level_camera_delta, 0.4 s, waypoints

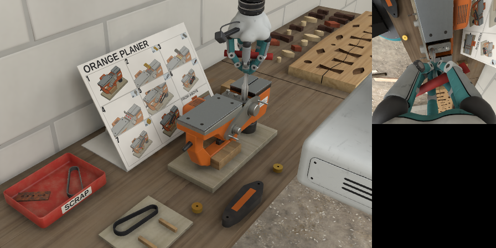R 151 438 942, 3 99 12, 22 -12 97, 6, tips 0 -7 146, 8 1 146, -5 13 145, -12 4 146, -9 -5 149. Base. Camera 698, 0 54 84, 100 0 0

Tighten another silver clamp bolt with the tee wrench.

R500502500500501500499t500499500i501500500m501501500r500500500l500500499 B500500500
